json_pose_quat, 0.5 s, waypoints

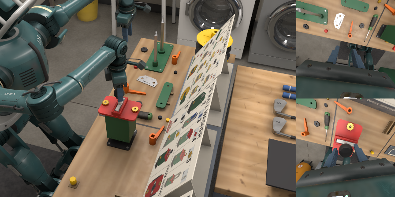R 457 4 259, 0 0 -100, 48 -88 0, 51. L 381 313 298, 0 1 -100, 0 -100 -1, 39. Base. Camera 823 -865 1137, -20 69 -69, 96 29 1
{"right": {"position": [0.457, 0.004, 0.259], "rotation": [0.000, 0.968, 0.250, 0.002], "gripper": 0.051}, "left": {"position": [0.381, 0.313, 0.298], "rotation": [0.003, -1.000, 0.002, 0.001], "gripper": 0.039}, "base": [0.000, 0.000, 0.000]}

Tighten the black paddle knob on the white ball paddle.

{"right": {"position": [0.456, 0.004, 0.259], "rotation": [0.000, 0.975, 0.223, 0.002], "gripper": 0.037}, "left": {"position": [0.382, 0.313, 0.298], "rotation": [0.004, -1.000, 0.002, -0.001]}}
